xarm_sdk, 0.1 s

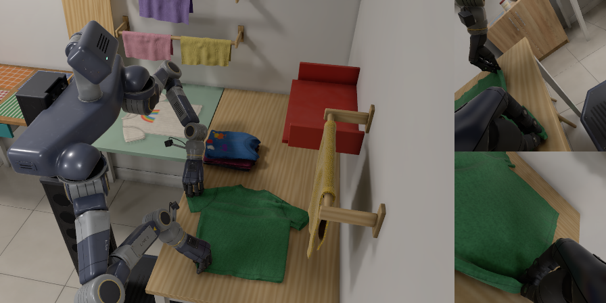R 361 -148 816, 2 0 -100, 100 5 2, 0, tips 13 40 125, 22 51 126, 4 52 125, -13 47 122, -28 49 109. L 257 142 825, 1 -8 -100, -8 99 -8, 0, tips 14 -39 125, 22 -48 125, 6 -49 125, -13 -47 122, -28 -49 109. Base. Camera 591 -945 1982, -13 75 -64, 99 17 0
right.set_servo_cartesian([361.3, -148.4, 815.8, 179.1, 0.1, 93.1])
right.set_gripper_position(0)
right.move_thumb(13.3, 39.8, 124.8)
right.move_index(21.6, 51.0, 125.9)
right.move_middle(4.0, 51.5, 125.1)
right.move_ring(-12.6, 46.6, 122.1)
right.move_little(-28.0, 48.6, 109.4)
left.set_servo_cartesian([257.1, 142.2, 824.9, -175.7, 0.0, -175.3])
left.set_gripper_position(0)
left.move_thumb(13.7, -38.8, 124.6)
left.move_index(21.9, -48.4, 125.1)
left.move_middle(6.1, -48.5, 125.2)
left.move_ring(-12.5, -46.8, 121.7)
left.move_little(-27.7, -49.0, 109.1)
base.move(0.0, 0.0, 0.0)

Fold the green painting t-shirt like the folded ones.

right.set_servo_cartesian([361.6, -148.4, 815.4, 179.2, 0.1, 93.1])
right.move_thumb(19.7, 75.7, 106.5)
right.move_index(18.9, 31.0, 116.4)
right.move_middle(4.7, 42.1, 120.7)
right.move_ring(-12.6, 46.5, 122.1)
right.move_little(-27.9, 48.6, 109.4)
left.set_servo_cartesian([258.5, 142.5, 827.7, -175.9, -0.3, -174.2])
left.move_thumb(19.2, -74.0, 106.5)
left.move_index(18.8, -29.3, 115.7)
left.move_middle(5.1, -39.4, 120.4)
left.move_little(-27.7, -48.9, 109.1)
